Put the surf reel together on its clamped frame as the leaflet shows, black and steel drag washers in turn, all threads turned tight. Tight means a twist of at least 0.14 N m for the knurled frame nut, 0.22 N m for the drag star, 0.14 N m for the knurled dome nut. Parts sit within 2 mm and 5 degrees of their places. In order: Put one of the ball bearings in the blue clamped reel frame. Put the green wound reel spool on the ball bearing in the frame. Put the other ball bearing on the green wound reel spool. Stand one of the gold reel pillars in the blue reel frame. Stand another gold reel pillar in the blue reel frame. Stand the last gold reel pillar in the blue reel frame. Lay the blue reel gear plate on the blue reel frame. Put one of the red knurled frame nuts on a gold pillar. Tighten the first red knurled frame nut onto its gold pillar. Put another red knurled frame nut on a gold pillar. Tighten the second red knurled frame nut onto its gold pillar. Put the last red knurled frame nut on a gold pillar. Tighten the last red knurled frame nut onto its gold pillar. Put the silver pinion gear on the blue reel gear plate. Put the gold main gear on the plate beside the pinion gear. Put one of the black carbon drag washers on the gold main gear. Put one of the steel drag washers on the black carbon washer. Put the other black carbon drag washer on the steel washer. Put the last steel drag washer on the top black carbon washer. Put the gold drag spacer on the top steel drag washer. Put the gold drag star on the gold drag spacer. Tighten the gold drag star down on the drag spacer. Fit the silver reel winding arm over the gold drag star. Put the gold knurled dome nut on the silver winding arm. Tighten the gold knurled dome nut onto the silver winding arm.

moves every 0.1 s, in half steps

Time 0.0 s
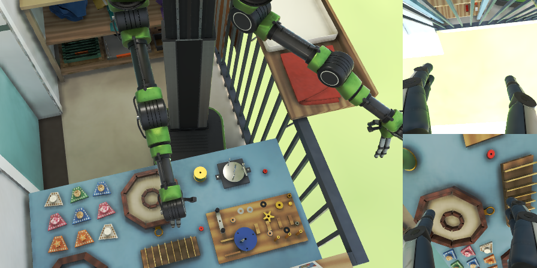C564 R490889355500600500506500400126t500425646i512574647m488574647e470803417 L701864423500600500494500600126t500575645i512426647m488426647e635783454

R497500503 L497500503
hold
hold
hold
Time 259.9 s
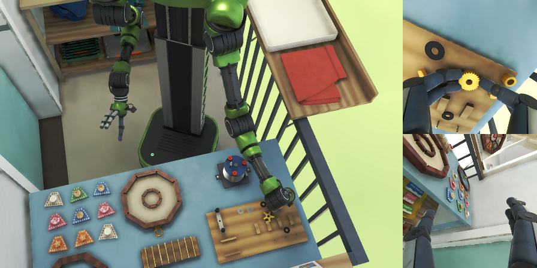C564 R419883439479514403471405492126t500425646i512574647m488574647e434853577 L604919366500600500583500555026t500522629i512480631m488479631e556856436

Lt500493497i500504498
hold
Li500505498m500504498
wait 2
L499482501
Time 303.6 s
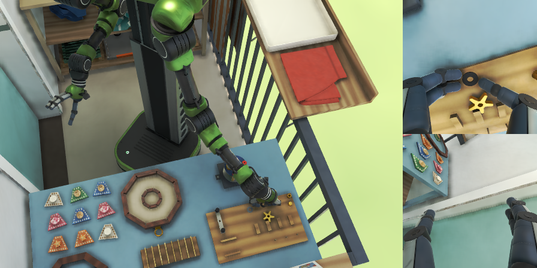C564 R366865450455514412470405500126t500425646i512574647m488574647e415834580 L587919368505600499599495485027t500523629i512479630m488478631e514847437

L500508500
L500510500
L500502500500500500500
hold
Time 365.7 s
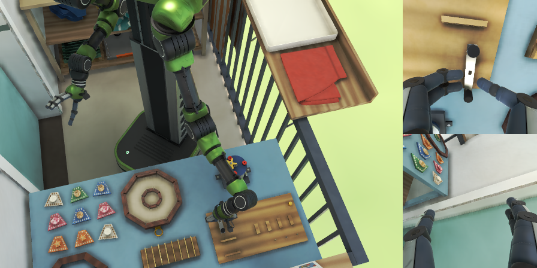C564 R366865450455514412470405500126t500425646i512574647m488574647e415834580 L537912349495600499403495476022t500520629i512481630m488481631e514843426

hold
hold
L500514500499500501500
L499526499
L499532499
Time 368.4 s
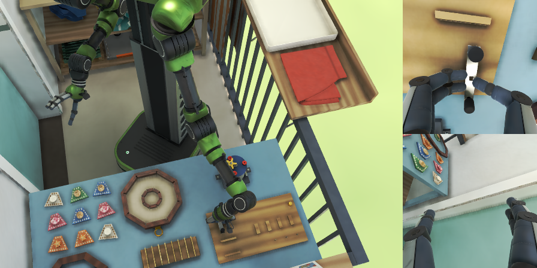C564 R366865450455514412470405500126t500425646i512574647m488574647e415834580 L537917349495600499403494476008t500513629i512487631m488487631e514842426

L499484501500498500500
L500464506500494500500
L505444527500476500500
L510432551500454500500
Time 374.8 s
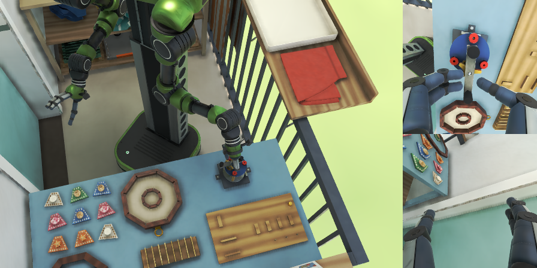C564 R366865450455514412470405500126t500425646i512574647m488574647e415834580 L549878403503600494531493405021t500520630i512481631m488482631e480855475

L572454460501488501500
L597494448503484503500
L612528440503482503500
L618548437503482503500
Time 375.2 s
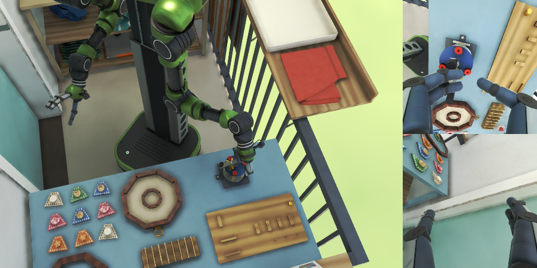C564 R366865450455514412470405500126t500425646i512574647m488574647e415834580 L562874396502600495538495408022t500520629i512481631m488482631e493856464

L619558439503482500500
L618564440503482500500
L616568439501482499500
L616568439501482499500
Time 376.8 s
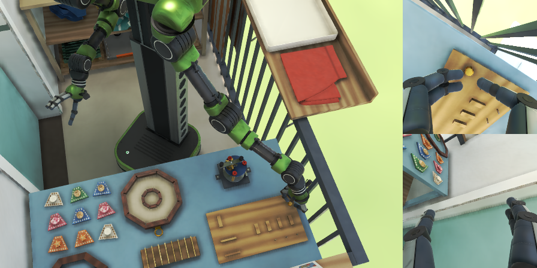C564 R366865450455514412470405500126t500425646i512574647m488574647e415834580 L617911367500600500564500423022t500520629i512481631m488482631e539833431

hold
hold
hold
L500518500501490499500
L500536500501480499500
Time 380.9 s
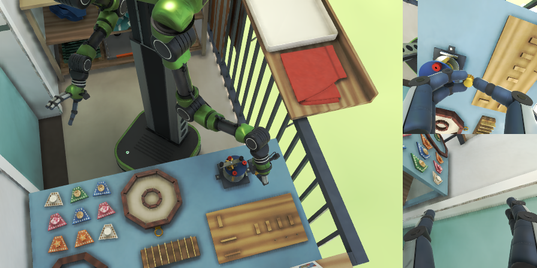C564 R366865450455514412470405500126t500425646i512574647m488574647e415834580 L572880390500600504541503409007t500513629i512488630m488489631e505854455

L372456564504526504500
L375462564503526503500
L385472560503526503500
L414494546m500504498
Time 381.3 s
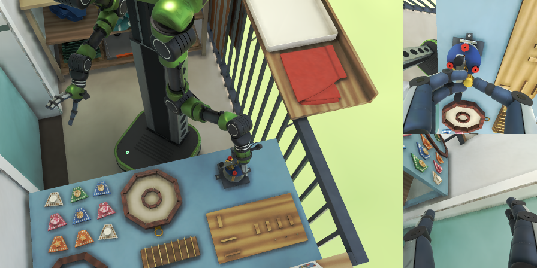C564 R366865450455514412470405500126t500425646i512574647m488574647e415834580 L554874400500600505528505404007t500513629i512488630m488489631e492856465

L447514528503512503500
L474524514
L490520505
L496514502
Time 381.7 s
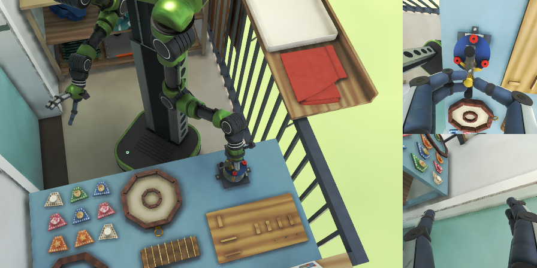C564 R366865450455514412470405500126t500425646i512574647m488574647e415834580 L549877403499600506525506403007t500513629i512488630m488489631e487856469

hold
hold
Lt500498500
hold
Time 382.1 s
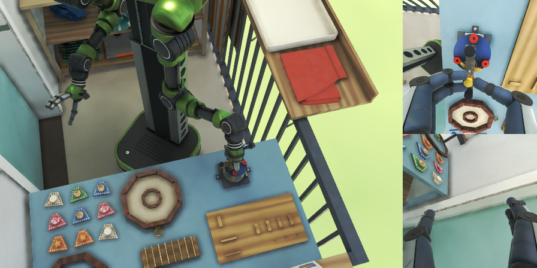C564 R366865450455514412470405500126t500425646i512574647m488574647e415834580 L549877403499600506525506403008t500513629i512488630m488489631e487856469

hold
L500504500
L500508500503500500500
L500514500504500498500
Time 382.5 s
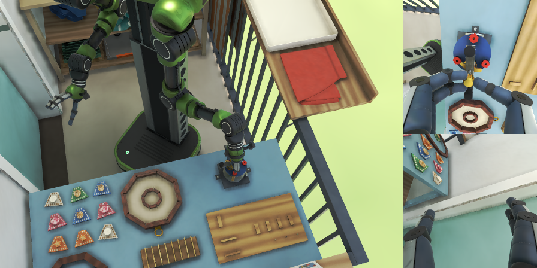C564 R366865450455514412470405500126t500425646i512574647m488574647e415834580 L549878403499600507525507403008t500513629i512488630m488489631e487856469

L500516500504500498500
L500518500504500498500
L501518501504500498500
L501518501504500498500
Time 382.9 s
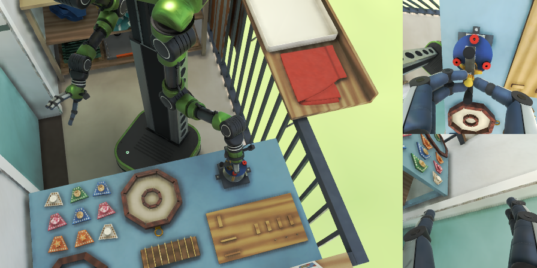C564 R366865450455514412470405500126t500425646i512574647m488574647e415834580 L549880403500600509525509404008t500513629i512488630m488489631e487856470

L500518503
L499518501
L499518501
L500516500
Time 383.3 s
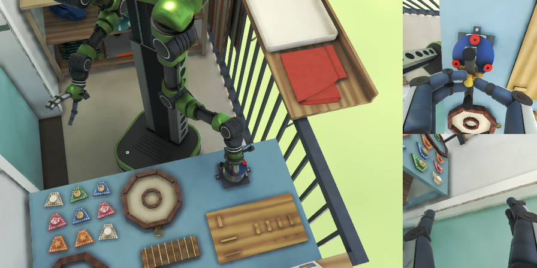C564 R366865450455514412470405500126t500425646i512574647m488574647e415834580 L549883403500599510525510404008t500513629i512488630m488489631e486856470

L500512500
hold
L500502500
hold
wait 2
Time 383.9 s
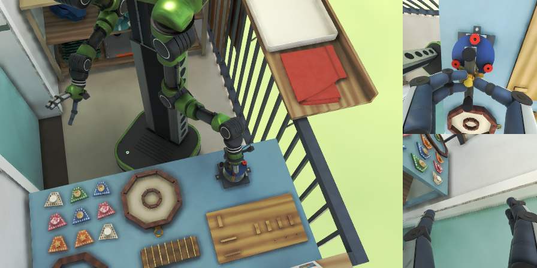C564 R366865450455514412470405500126t500425646i512574647m488574647e415834580 L549883403500599510525510404008t500513629i512488630m488489630e486856470

hold
hold
Lt500498499i500503499m500503498
L503504500
hold
L503504500501502501500
hold
Lt500497498m500504498
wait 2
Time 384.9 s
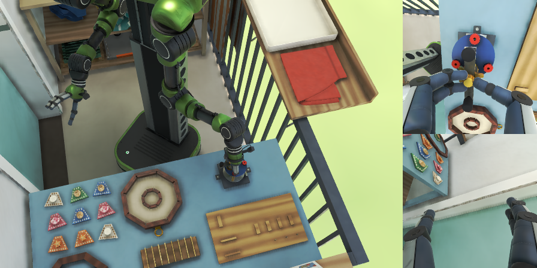C564 R366865450455514412470405500126t500425646i512574647m488574647e415834580 L549884403499599511524511404007t500513629i512488630m488489630e486856470

L500502500t500497499i500504498
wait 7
Lt500498499i500503499m500503499
Lt500499500i500501500m500501500
Lt500501500i500499500m500499500
Lt500502500i500498500m500498500
Lt500504500i500496500m500496500
Lt500505500i500495500m500495500
Lt500505500i500495500m500493500
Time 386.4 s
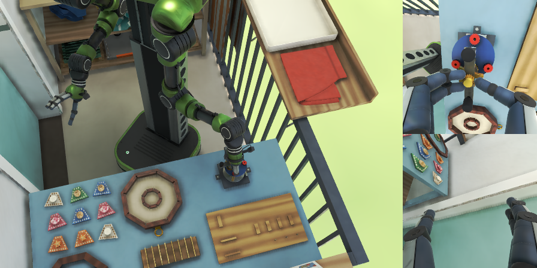C564 R366865450455514412470405500126t500425646i512574647m488574647e415834580 L549884403500599511524511404016t500518629i512484631m488485631e486856470

Lm500495500
hold
hold
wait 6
L513500515487500499500
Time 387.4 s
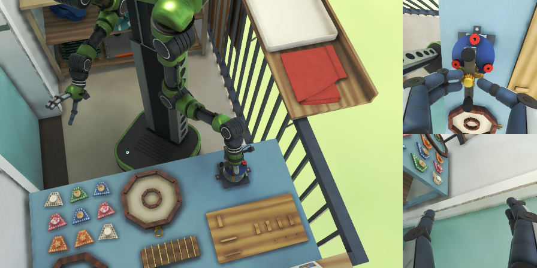C564 R366865450455514412470405500126t500425646i512574647m488574647e415834580 L549884403499599511524510403022t500520629i512481631m488481631e486856470

L521500525477498498500
L505500518
L478500504486498498500
L456502503
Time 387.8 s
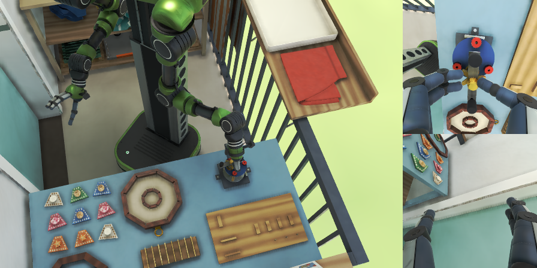C564 R366865450455514412470405500126t500425646i512574647m488574647e415834580 L549883405500600500525500403023t500521630i512481631m488481631e482855473

L451502517
L469502539
L494502554t500496499
L527502544
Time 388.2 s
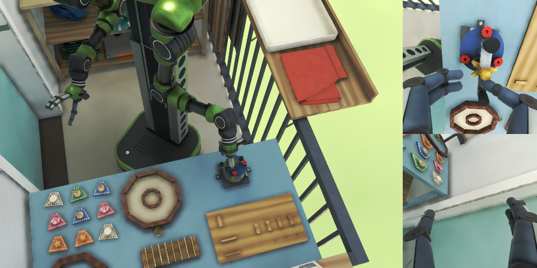C564 R365865450455515412470405500126t500425646i512574647m488574647e415834580 L544883409500600500524499403027t500525631i512481631m488481631e476854478

L552502523t500493498
L556502489t500495499
L541508462
L505508450t500503502
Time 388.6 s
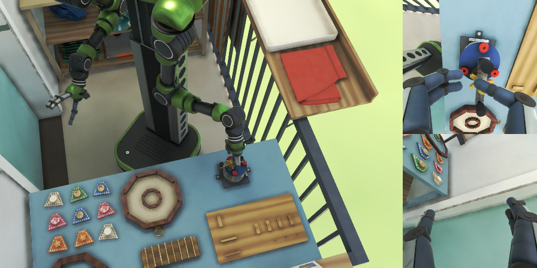C564 R366865451455514412470405500126t500425646i512574647m488574647e415834580 L551883409501600499525499403016t500515627i512481631m488481631e479855474

L473504459t500504502
L451502485t500505502
L445504512t500505502
L463506540
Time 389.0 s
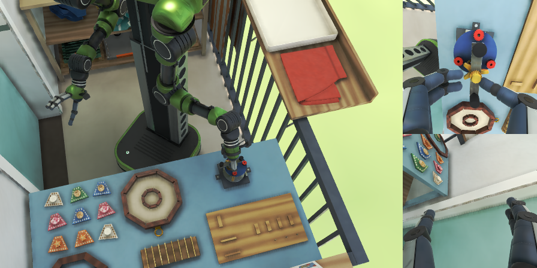C564 R366865450455515412470405500126t500425646i512574647m488574647e415834580 L545883407501600500525499403026t500524631i512481631m488481631e478855477

L494504554
L527502544t500496499
L553502522t500494498
L559502489t500494498
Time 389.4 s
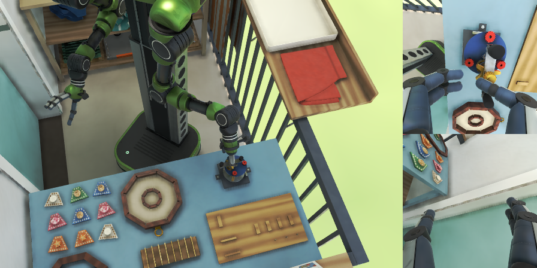C564 R365865450455515412470405500126t500425646i512574647m488574647e415834580 L547882411501600499524499403019t500517628i512481631m488481631e475854477

L544506461
L507510452t500503502
L473506459t500504502
L451504485t500505503
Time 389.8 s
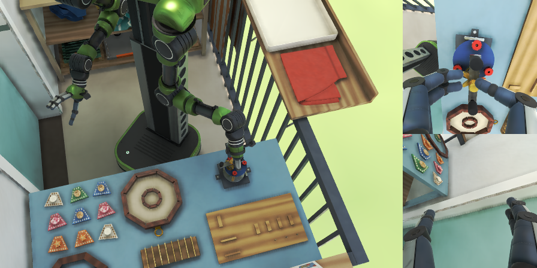C564 R367865450455514412470405500126t500425646i512574647m488574647e415834580 L550883405501600499525499403021t500519629i512481631m488481631e481855474

L445504512t500505503
L465506541
L494504554
L529502543t500496499
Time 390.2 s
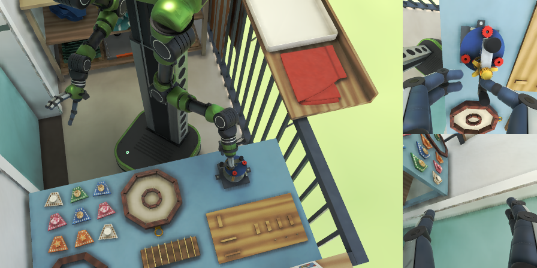C564 R365865450455515412470405500126t500425646i512574647m488574647e415834580 L544883410500600499524499403027t500525632i512481631m488481631e476854478

L552502521t500494498
L558502488t500494497
L552502467t500495497
L519508455
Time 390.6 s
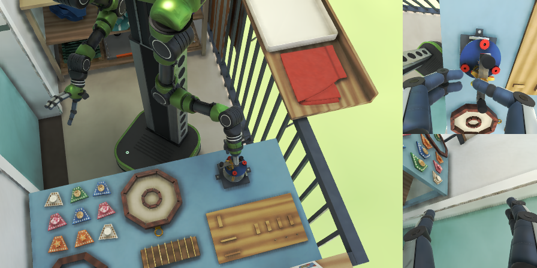C564 R366865451455514412470405500126t500425646i512574647m488574647e415834580 L550883409501600499524499403014t500512625i512481631m488481631e479855475

L484508458501498501500t500507504
L455506481t500509505
L444506508t500509505
L458506537t500506503
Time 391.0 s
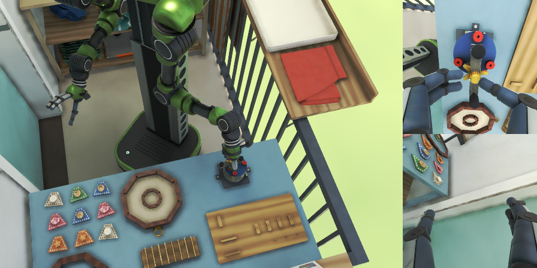C564 R366865450455515412470405500126t500425646i512574647m488574647e416834580 L546883406501600500525499403026t500524630i512481631m488481631e480855476

L488506554
L527504544t500498500
L553504522t500496499
L558506488t500495499
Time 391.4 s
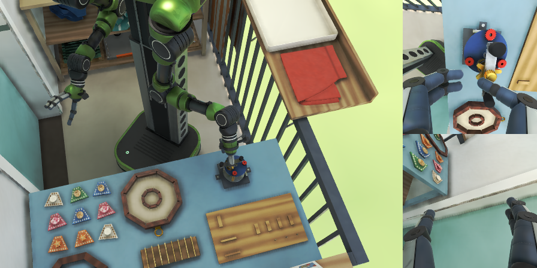C564 R364865451455515412470405500126t500425646i512574647m488574647e415834580 L546883411501600500523499403020t500518628i512481631m488481631e475854477

L548504463t500499500
L509510452t500503502
L477508457t500507504
L451504482t500507504
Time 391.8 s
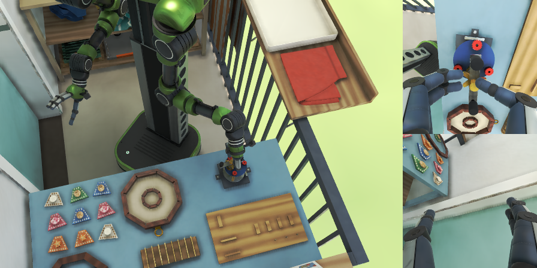C564 R367864450455514412470405500126t500425646i512574647m488574647e415834580 L550883405501600499525499403021t500519629i512481631m488481631e481855474

L445504506t500506503
L458504519
Lt500499500
Lt500498499
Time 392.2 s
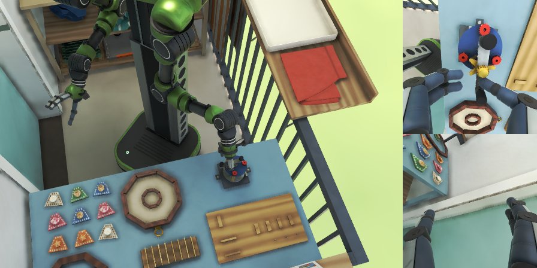C564 R366865450455514412470405500126t500425646i512574647m488574647e415834580 L543883407501600500525500403025t500523631i512481631m488481631e477855478

Lt500497499
hold
Lt500498499
L499502504
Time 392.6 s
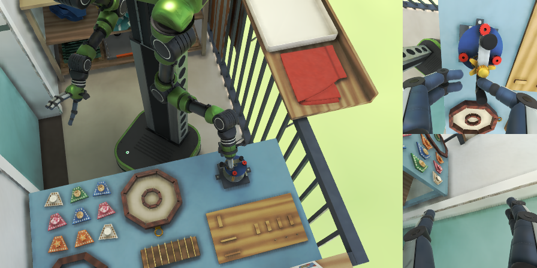C564 R366865450455514412470405500126t500425646i512574647m488574647e415834580 L543883407501600500525500403023t500521630i512481631m488481631e477854478

L507502522
L517502538
L535502533
L554504515
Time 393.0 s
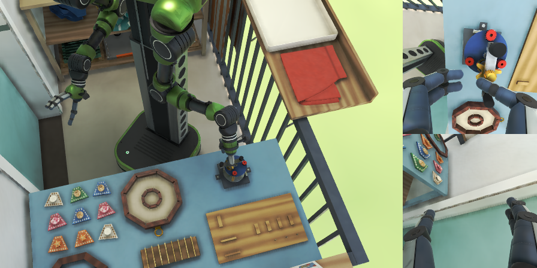C564 R365865450455514412470405500126t500425646i512574647m488574647e415834580 L545883411501600500524499403020t500518629i512481631m488481631e475854478

L553504484
L535506459
L502506450t500504502
L471504457t500505502
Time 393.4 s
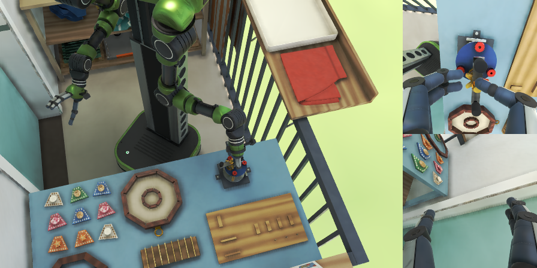C564 R366865450455514412470405500126t500425646i512574647m488574647e415834580 L551883407501600500525500403020t500518628i512481631m488481631e481855474

L453504483t500506503
L448504512t500504502
L468504538t500502501
L496504551t500499500
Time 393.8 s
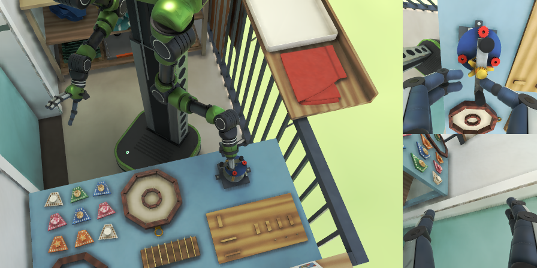C564 R366865450455515412470405500126t500425646i512574647m488574647e415834580 L544883408501600500524500403027t500525631i512481631m488481631e478855477

L528504540t500497499
L552504521t500495499
L556508489t500494498
L554508468t500493498
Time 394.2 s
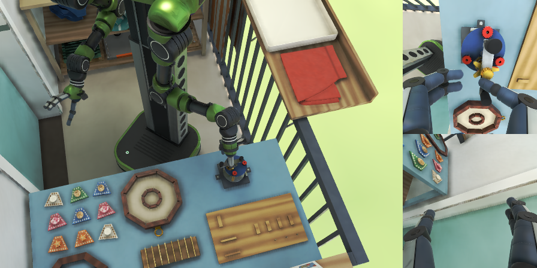C564 R363865450455515412469405500126t500425646i512574647m488574647e415834580 L544883409500600500521500402023t500521630i512481631m488481631e477855476

L540508463
L526504469
L511500483
L498498496t500509504
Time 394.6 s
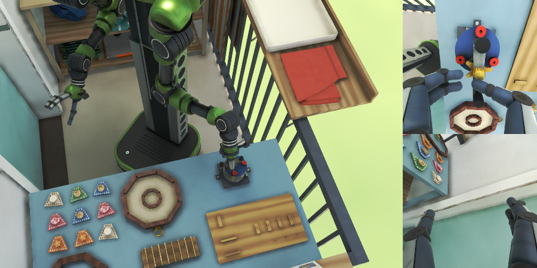C564 R365865451455514412470405500126t500425646i512574647m488574647e415834580 L545884406500600500523500403013t500511626i512481631m488481631e479855476

L493496513t500511505
L493494531t500512505
L505490548t500511504
L522486556t500508503
